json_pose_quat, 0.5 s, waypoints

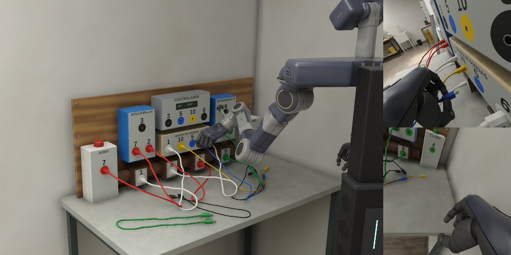R 339 -95 117, 10 32 -94, 97 16 16, 13, tips 14 27 125, 15 67 126, 6 44 75, -10 40 66, -21 39 60. L 484 482 153, 15 35 -92, 54 -81 -22, 0, tips 17 -36 105, 19 -57 107, 7 -45 62, -10 -43 56, -22 -42 51. Base. Camera -1441 694 769, 96 -8 -26, -8 -100 1
{"right": {"position": [0.339, -0.095, 0.117], "rotation": [0.065, -0.627, -0.759, -0.160], "gripper": 0.013, "thumb": [0.014, 0.027, 0.125], "index": [0.015, 0.067, 0.126], "middle": [0.006, 0.044, 0.075], "ring": [-0.010, 0.040, 0.066], "little": [-0.021, 0.039, 0.060]}, "left": {"position": [0.484, 0.482, 0.153], "rotation": [0.151, -0.944, -0.266, -0.123], "gripper": 0.000, "thumb": [0.017, -0.036, 0.105], "index": [0.019, -0.057, 0.107], "middle": [0.007, -0.045, 0.062], "ring": [-0.010, -0.043, 0.056], "little": [-0.022, -0.042, 0.051]}, "base": [0.000, 0.000, 0.000]}

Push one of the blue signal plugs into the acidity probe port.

{"right": {"thumb": [0.015, 0.027, 0.125], "index": [0.016, 0.066, 0.126], "ring": [-0.010, 0.039, 0.065]}, "left": {"position": [0.504, 0.495, 0.145], "rotation": [0.152, -0.944, -0.266, -0.125], "thumb": [0.020, -0.059, 0.088], "index": [0.025, -0.031, 0.083], "ring": [-0.010, -0.044, 0.055], "little": [-0.021, -0.041, 0.051]}}
